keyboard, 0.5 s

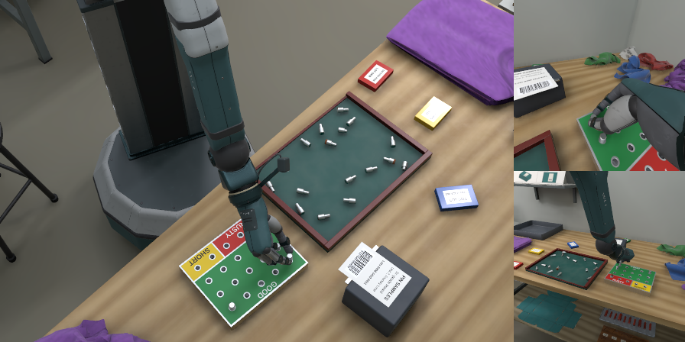R 44 1082 491, 57 81 -13, -19 -2 -98, 1, tips 15 34 125, 16 57 126, 7 44 65. Camera 1133, -1 84 54, 100 1 0

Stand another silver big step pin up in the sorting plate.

> f2 s1 x1
